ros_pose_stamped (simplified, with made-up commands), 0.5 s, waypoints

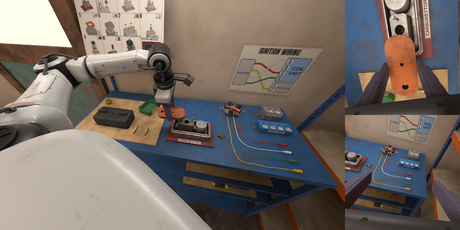R 382 -254 358, 73 47 -50, 57 -82 5, 128. L 430 333 135, 22 5 -97, -83 -52 -22, 56. Base. Head 42 43. Camera 132 56 499, 54 49 -68, 67 -74 0
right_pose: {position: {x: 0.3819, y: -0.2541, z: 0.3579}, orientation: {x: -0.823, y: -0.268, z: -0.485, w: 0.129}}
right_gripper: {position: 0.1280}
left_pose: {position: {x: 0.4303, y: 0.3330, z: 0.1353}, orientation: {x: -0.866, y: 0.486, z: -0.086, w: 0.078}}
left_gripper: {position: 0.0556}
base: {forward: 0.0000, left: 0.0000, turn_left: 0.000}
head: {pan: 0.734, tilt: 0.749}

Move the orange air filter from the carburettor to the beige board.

right_pose: {position: {x: 0.3818, y: -0.2543, z: 0.3578}, orientation: {x: -0.823, y: -0.268, z: -0.485, w: 0.128}}
left_pose: {position: {x: 0.3530, y: 0.4169, z: 0.0888}, orientation: {x: -0.870, y: 0.490, z: -0.027, w: 0.046}}
left_gripper: {position: 0.0497}
base: {forward: 0.0000, left: 0.0001, turn_left: 0.000}
